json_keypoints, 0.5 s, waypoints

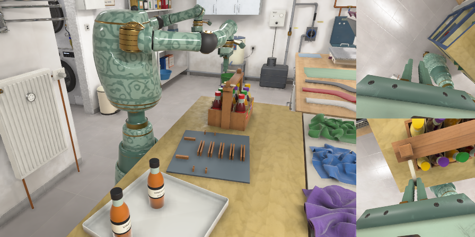R 506 25 1094, 0 0 -100, -45 -89 0, 8. L 414 494 1160, 0 0 -100, 3 -100 0, 16. Base. Camera 166 -1339 1440, 5 91 -42, 100 -6 -2
{"right": {"points": [506.5, 24.6, 1213.7, 512.3, 37.2, 1093.7, 499.6, 12.2, 1093.8]}, "left": {"points": [414.1, 494.1, 1280.1, 414.7, 475.9, 1160.1, 413.7, 512.1, 1160.0]}, "base": [0.0, 0.0, 0.000]}

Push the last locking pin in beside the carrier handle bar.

{"right": {"points": [518.2, 19.0, 1211.2, 522.3, 28.1, 1091.2, 513.2, 10.1, 1091.2]}, "left": {"points": [414.1, 494.2, 1280.0, 414.8, 475.8, 1160.1, 413.8, 512.0, 1160.0]}}
